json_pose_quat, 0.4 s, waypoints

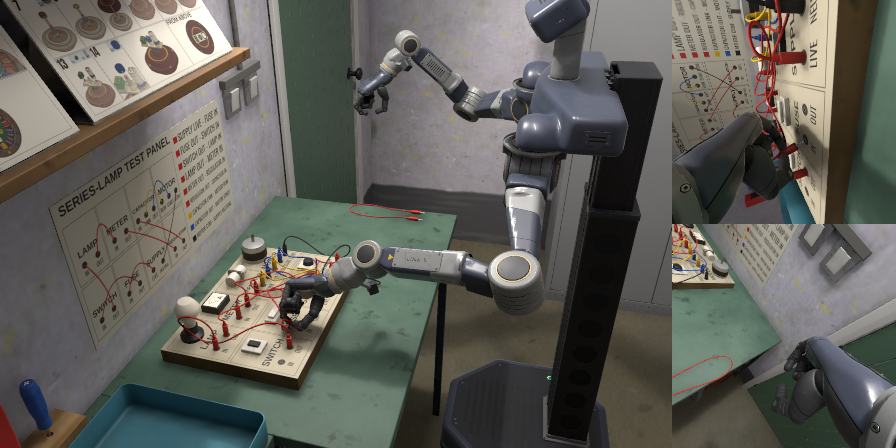R 554 -264 270, 1 0 -100, 90 43 1, 10, tips 17 29 106, 17 65 108, 6 44 74, -10 40 66, -22 39 59. L 549 512 64, 33 72 -62, -91 42 1, 0, tips 17 -36 105, 19 -56 107, 6 -45 63, -10 -43 56, -22 -42 51. Base. Camera 122 1402 874, 28 -82 -50, -95 -30 -5
{"right": {"position": [0.554, -0.264, 0.270], "rotation": [0.002, 0.535, 0.845, 0.002], "gripper": 0.010, "thumb": [0.017, 0.029, 0.106], "index": [0.017, 0.065, 0.108], "middle": [0.006, 0.044, 0.074], "ring": [-0.010, 0.040, 0.066], "little": [-0.022, 0.039, 0.059]}, "left": {"position": [0.549, 0.512, 0.064], "rotation": [0.369, -0.481, 0.759, 0.237], "gripper": 0.000, "thumb": [0.017, -0.036, 0.105], "index": [0.019, -0.056, 0.107], "middle": [0.006, -0.045, 0.063], "ring": [-0.010, -0.043, 0.056], "little": [-0.022, -0.042, 0.051]}, "base": [0.000, 0.000, 0.000]}

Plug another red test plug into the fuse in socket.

{"right": {"position": [0.555, -0.264, 0.270], "rotation": [0.001, 0.534, 0.845, -0.002], "thumb": [0.016, 0.030, 0.106], "middle": [0.006, 0.043, 0.073], "little": [-0.021, 0.039, 0.058]}, "left": {"position": [0.547, 0.515, 0.060], "rotation": [0.364, -0.482, 0.761, 0.237], "thumb": [0.020, -0.048, 0.099], "index": [0.022, -0.043, 0.098], "little": [-0.021, -0.041, 0.051]}}
